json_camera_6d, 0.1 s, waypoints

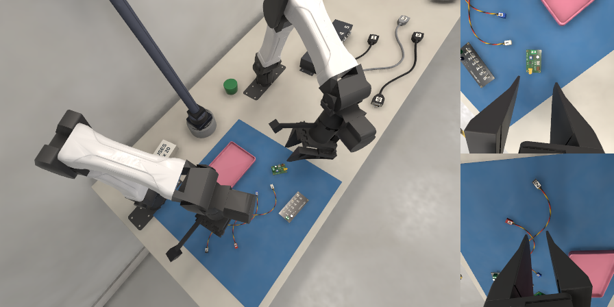R -41 204 608, 16 46 87, -83 -42 37, 25. L 170 -5 665, -20 56 81, 3 -82 57, 47. Camera 701, -15 -43 -89
{"right": {"position": [-0.041, 0.204, 0.608], "rotation": [-0.535, 0.786, -0.311, -0.829, -0.417, 0.372], "gripper": 0.025}, "left": {"position": [0.170, -0.005, 0.665], "rotation": [-0.980, -0.139, -0.143, 0.033, -0.820, 0.572], "gripper": 0.047}}

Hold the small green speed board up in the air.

{"right": {"position": [-0.065, 0.233, 0.610], "rotation": [-0.393, 0.841, -0.371, -0.907, -0.288, 0.309], "gripper": 0.025}, "left": {"position": [0.140, 0.018, 0.674], "rotation": [-0.963, -0.075, -0.260, -0.079, -0.842, 0.533], "gripper": 0.047}}
